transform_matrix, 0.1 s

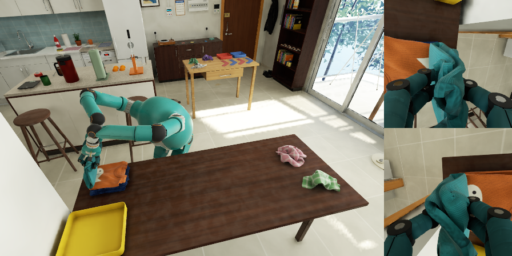R 555 -59 206, 31 -30 -90, -65 62 -43, 5, tips 0 -9 144, 12 13 146, -12 13 145. L 630 30 205, 30 -29 -91, 66 -62 42, 7, tips 0 14 144, 12 -11 145, -12 -10 145. Base. Camera 929 938 959, -67 -47 -58, -55 83 -5
right matrix: -0.689 -0.654 0.312 0.555 -0.725 0.621 -0.298 -0.059 0.001 -0.432 -0.902 0.206; gripper: 0.005; thumb: 0.000 -0.009 0.144; index: 0.012 0.013 0.146; middle: -0.012 0.013 0.145
left matrix: 0.685 0.662 0.304 0.630 0.728 -0.622 -0.288 0.030 -0.002 0.419 -0.908 0.205; gripper: 0.007; thumb: 0.000 0.014 0.144; index: 0.012 -0.011 0.145; middle: -0.012 -0.010 0.145
base: 0.000 0.000 0.000

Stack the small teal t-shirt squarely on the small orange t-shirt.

right matrix: -0.689 -0.621 0.374 0.545 -0.725 0.589 -0.357 -0.049 0.002 -0.517 -0.856 0.197; gripper: 0.000; thumb: 0.000 0.000 0.140; index: 0.012 0.005 0.143; middle: -0.012 0.006 0.142
left matrix: 0.685 0.629 0.368 0.619 0.728 -0.593 -0.343 0.041 0.002 0.503 -0.864 0.196; gripper: 0.000; thumb: 0.000 0.004 0.140; index: 0.012 -0.005 0.143; middle: -0.012 -0.002 0.142
